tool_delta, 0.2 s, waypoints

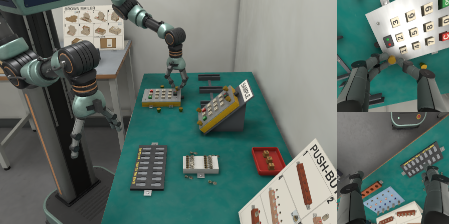R -218 477 628, 0 100 0, 61 0 79, 126, tips 0 -75 146, 12 74 147, -12 74 147. L 13 623 1214, 0 100 0, -90 0 43, 18, tips 0 18 145, 12 -17 146, -12 -17 147. Base. Camera 679, -2 54 84, 100 4 0

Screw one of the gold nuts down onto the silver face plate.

R500500500 L501499500500500444501t500500500i500500500m500501499 B500500500
